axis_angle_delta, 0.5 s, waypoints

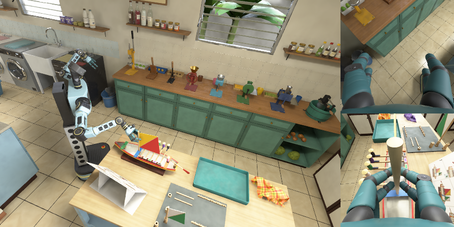R 459 -638 264, 57 -59 -57, -72 -70 0, 0, tips 19 -9 131, 19 7 131, -19 12 131, -19 -13 131. L 231 613 395, 62 10 -78, 8 -99 -7, 112, tips 19 66 131, 19 -66 131, -19 -66 131, -19 66 131. Base. Camera 231 -1628 1358, 35 70 -62, 92 -38 8

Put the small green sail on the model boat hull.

right position: 0.0 0.0 -0.1; gripper: 3.6; thumb: 0.0 -1.7 0.0; index: 0.0 2.0 0.0; middle: 0.0 1.5 0.0; ring: 0.0 -1.3 0.0
left position: 0.0 0.0 0.1
base: 0.0 0.1 0.0
